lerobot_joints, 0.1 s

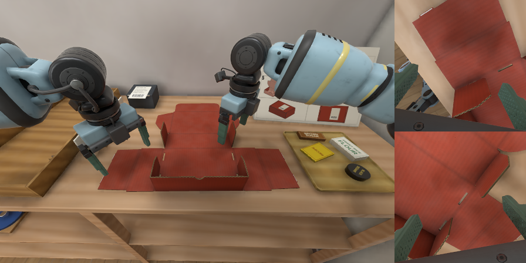R joints 129 23 -87 83 98 -96 11, 566 -102 959, 0 3 -100, 75 -66 -2, 110. L joints 137 45 -95 113 -77 89 -63, 470 186 953, 2 -4 -100, 76 -65 4, 110. Torso joints 349. Base. Head 1 41. Camera 218 1 1257, 75 1 -66, 1 -100 0
{"right_j1.pos": 129.4, "right_j2.pos": 23.3, "right_j3.pos": -87.2, "right_j4.pos": 82.7, "right_j5.pos": 97.8, "right_j6.pos": -95.7, "right_j7.pos": 11.4, "right_grip.pos": 100, "left_j1.pos": 137.1, "left_j2.pos": 45.0, "left_j3.pos": -95.2, "left_j4.pos": 112.7, "left_j5.pos": -77.1, "left_j6.pos": 88.8, "left_j7.pos": -63.4, "left_grip.pos": 100, "t1.pos": 348.5, "forward.pos": 0.0, "left.pos": 0.0, "turn_left.pos": 0.0, "pan.pos": 0.7, "tilt.pos": 41.4}

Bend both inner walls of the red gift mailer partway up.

{"right_j1.pos": 130.5, "right_j2.pos": 31.6, "right_j3.pos": -87.1, "right_j4.pos": 91.0, "right_j5.pos": 99.5, "right_j6.pos": -96.0, "right_j7.pos": 27.7, "right_grip.pos": 100, "left_j1.pos": 135.6, "left_j2.pos": 46.7, "left_j3.pos": -94.6, "left_j4.pos": 110.8, "left_j5.pos": -78.1, "left_j6.pos": 89.2, "left_j7.pos": -82.8, "left_grip.pos": 100, "t1.pos": 349.4, "forward.pos": -0.1, "left.pos": -0.1, "turn_left.pos": 0.0, "pan.pos": 0.7, "tilt.pos": 41.3}
